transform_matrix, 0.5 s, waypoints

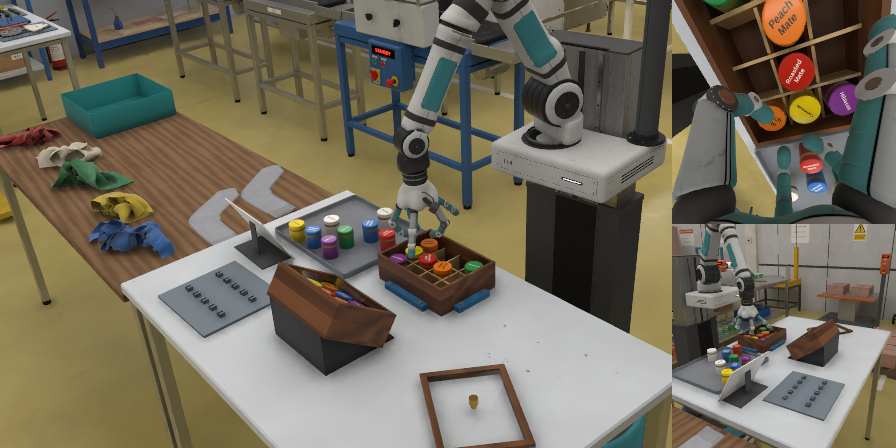R 407 -129 90, -3 5 -100, 23 -97 -5, 46, tips 0 -31 133, 111 -36 130, 18 25 133, -18 25 133, -112 -36 130. Base. Camera 1601 1039 1044, -55 -69 -48, -74 66 -10
matrix: 0.973 0.230 -0.029 0.407 0.232 -0.972 0.047 -0.129 -0.017 -0.053 -0.998 0.090; gripper: 0.046; thumb: 0.000 -0.031 0.133; index: 0.111 -0.036 0.130; middle: 0.018 0.025 0.133; ring: -0.018 0.025 0.133; little: -0.112 -0.036 0.130
base: 0.000 0.000 0.000

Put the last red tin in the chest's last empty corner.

matrix: 0.995 -0.096 -0.003 0.409 -0.096 -0.995 0.002 -0.251 -0.003 -0.002 -1.000 0.086; index: 0.113 -0.037 0.129; middle: 0.018 0.024 0.133; ring: -0.018 0.024 0.133
